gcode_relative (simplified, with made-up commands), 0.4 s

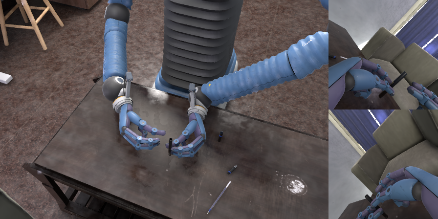R 788 79 137, 8 99 -12, 100 -8 0, 19, tips 15 24 144, 23 58 142, 6 58 142, -9 32 70. L 779 123 92, 86 -50 -2, -50 -86 3, 7, tips 15 -32 144, 23 -54 142, 6 -53 142, -9 -33 64. Camera 1203 262 807, -59 -23 -77, -37 93 0

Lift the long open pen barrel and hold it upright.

T1 G91 G1 X-0.4 Y3.3 Z-1.1 A0.0 B0.0 C0.0 S19.1
T2 G91 G1 X3.5 Y0.2 Z-0.2 A0.9 B-1.1 C-1.2 S0.0
